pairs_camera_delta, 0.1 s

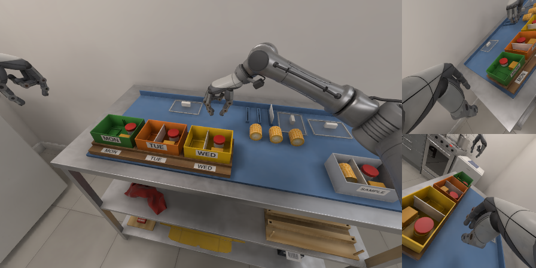R 60 -84 645, -7 73 68, -98 -18 10, 20, tips 16 33 134, 25 68 135, 7 69 135, -11 43 71. L -505 -113 520, 1 74 67, -50 58 -64, 28, tips 14 -20 134, 16 -82 135, 7 -47 80, -11 -44 71. Base. Head 0 42. Camera 487, 0 -74 -67

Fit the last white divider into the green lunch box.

R: position x=+50 y=-8 z=+18 rotation rx=-0.1 ry=+0.2 rz=-0.2 thumb thumb_x=+0 thumb_y=+0 thumb_z=+0 index index_x=+0 index_y=+0 index_z=+0 middle middle_x=+0 middle_y=+0 middle_z=+0 ring ring_x=+0 ring_y=+0 ring_z=-1 | L: position x=+0 y=+0 z=+0 rotation rx=+0.0 ry=-0.1 rz=+0.1 grip=-1 thumb thumb_x=+0 thumb_y=+0 thumb_z=+0 index index_x=+0 index_y=+1 index_z=+0 middle middle_x=+0 middle_y=+0 middle_z=-1 ring ring_x=+0 ring_y=+0 ring_z=+0 | base forward=+0 left=+0 turn_left=+0.0
